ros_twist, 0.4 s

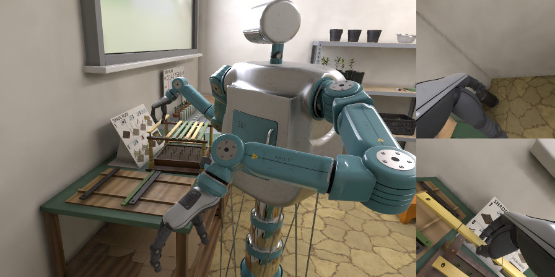R 104 -671 1062, 0 -1 -100, 68 -73 1, 13, tips 13 33 126, 22 61 127, 3 62 127. L 514 211 1052, 0 0 -100, -100 0 0, 96, tips 15 12 123, 21 -106 124, 4 -106 125. Base. Camera 770 628 1456, -57 -76 -32, -80 60 3

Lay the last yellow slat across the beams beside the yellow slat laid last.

right_twist: {linear: {x: -0.190, y: -0.130, z: -0.056}, angular: {x: -0.01, y: 0.01, z: 0.09}}
right_gripper: {position: 0.000}
right_thumb: {thumb_x: 0.000, thumb_y: 0.000, thumb_z: 0.000}
right_index: {index_x: 0.000, index_y: 0.000, index_z: 0.000}
right_middle: {middle_x: 0.000, middle_y: 0.000, middle_z: 0.000}
left_twist: {linear: {x: 0.000, y: 0.000, z: 0.000}, angular: {x: 0.00, y: 0.00, z: 0.00}}
left_gripper: {position: 0.096}
left_thumb: {thumb_x: 0.000, thumb_y: 0.000, thumb_z: 0.000}
left_index: {index_x: 0.000, index_y: 0.000, index_z: 0.000}
left_middle: {middle_x: 0.000, middle_y: 0.000, middle_z: 0.000}
cmd_vel: {linear: {x: 0.000, y: 0.000}, angular: {z: 0.000}}
